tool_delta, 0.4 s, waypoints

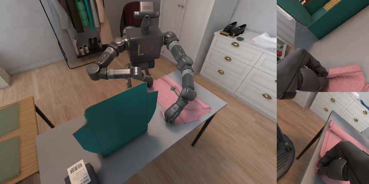R 61 765 840, 1 100 5, 85 -4 53, 0, tips 12 42 125, 21 55 126, 3 55 126, -13 47 122, -27 49 109. L 186 762 501, -5 100 0, 81 4 59, 0, tips 13 -40 125, 19 -52 126, 4 -50 125, -13 -47 122, -28 -49 109. Base. Camera 782, -1 71 71, 100 1 0

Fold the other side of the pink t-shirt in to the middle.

R500504490500500500500t505528489i499486495m501491496r500501500l500501500 L500513469499499500500t505474489i500515494m500505497r500499500l500500500 B500500500
